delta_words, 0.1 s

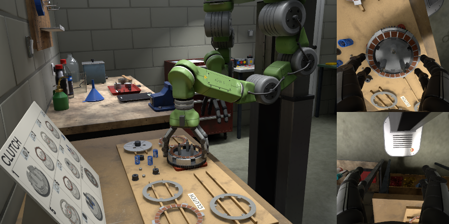R 197 374 1285, 0 100 0, 38 0 -93, 126, tips 18 -74 147, 18 74 147, -18 74 147, -18 -74 147. L 41 374 878, 0 100 0, 97 0 -22, 119, tips 18 68 146, 18 -67 146, -18 -62 147, -18 62 147. Base. Camera 430, -1 26 97, 100 4 0

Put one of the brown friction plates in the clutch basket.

R right 0 L down 10 close 15t500496501i500505502m500500500r500500500 B500500500
